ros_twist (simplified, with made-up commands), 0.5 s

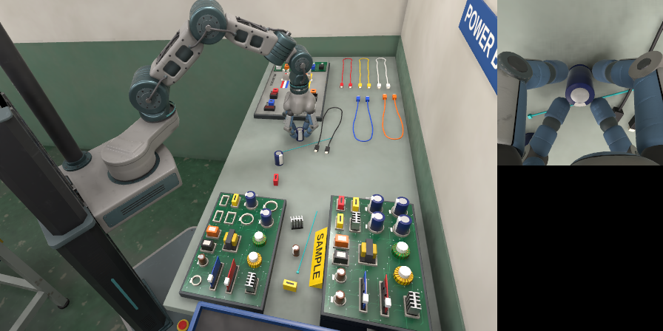R 592 -184 843, 0 0 -100, 4 -100 0, 41, tips 0 -30 158, 30 0 158, 0 30 157, -30 0 158. Base. Camera -80 -801 1531, 42 60 -68, 75 -65 -12

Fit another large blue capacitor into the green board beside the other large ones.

twist: {linear: {x: 0.000, y: 0.000, z: 0.000}, angular: {x: 0.00, y: 0.00, z: 0.00}}
gripper: {position: 0.013}
thumb: {thumb_x: 0.000, thumb_y: 0.032, thumb_z: -0.009}
index: {index_x: -0.040, index_y: 0.000, index_z: -0.013}
middle: {middle_x: 0.000, middle_y: -0.041, middle_z: -0.013}
ring: {ring_x: 0.042, ring_y: 0.000, ring_z: -0.015}
cmd_vel: {linear: {x: 0.000, y: 0.000}, angular: {z: 0.000}}
